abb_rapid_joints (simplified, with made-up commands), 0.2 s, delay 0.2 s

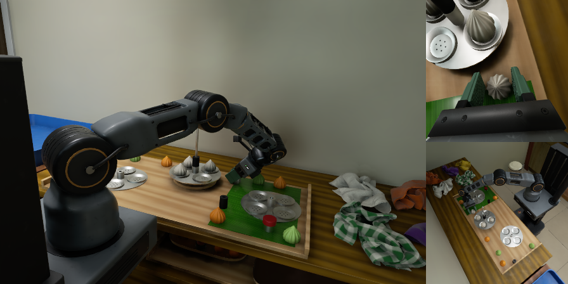R joints 31 70 52 39 84 50, 593 -182 42, 5 70 -71, 100 -7 -1, 49. Torso joints 508. Base. Camera -344 -404 466, 91 30 -30, 33 -94 7
MoveAbsJ [30.9,70.5,51.5,38.9,83.8,50.0], v10, fine, tool0;
g_MoveTo 49.1;
Set_torso [508.3];
Set_base [0.0,0.0,0.0];

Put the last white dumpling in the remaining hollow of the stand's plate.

MoveAbsJ [30.9,70.6,51.5,39.1,83.9,49.9], v10, fine, tool0;
g_MoveTo 36.1;
